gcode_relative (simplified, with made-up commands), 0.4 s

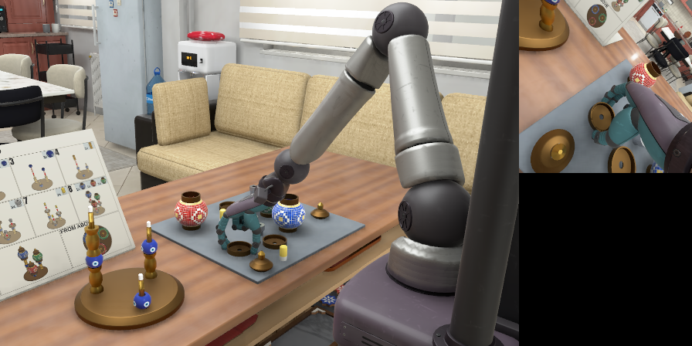R 523 -43 23, 0 0 -100, 96 29 0, 56, tips 15 11 124, 24 82 125, 6 82 125, -10 40 66, -21 39 59. Base. Camera -220 772 566, 61 -73 -31, -76 -65 2

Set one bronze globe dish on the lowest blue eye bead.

G91 G1 X-0.2 Y0.7 Z42.5 A0.0 B0.0 C0.0 S38.5
M100 (thumb) 1.1 7.2 -1.0
M100 (index) -0.8 -4.1 -0.3
M100 (middle) 0.0 -5.1 -1.0
M100 (ring) 0.1 -0.9 -4.4
M100 (little) 1.0 1.1 -4.3
